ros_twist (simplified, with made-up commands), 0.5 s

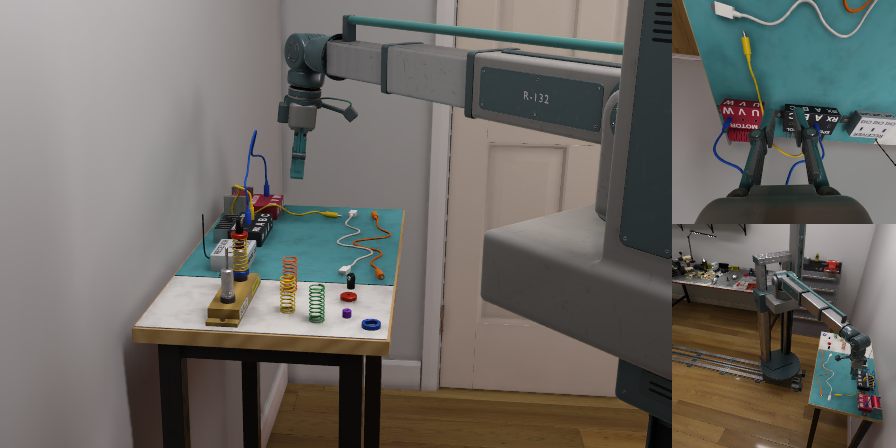R 864 -8 120, 6 8 -100, -82 57 -1, 24. Base. Camera -562 971 550, 76 -57 -30, -60 -80 1

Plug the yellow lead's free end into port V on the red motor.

twist: {linear: {x: 0.033, y: -0.067, z: -0.055}, angular: {x: -0.85, y: 0.53, z: 0.14}}
gripper: {position: 0.024}
cmd_vel: {linear: {x: 0.000, y: 0.000}, angular: {z: 0.000}}
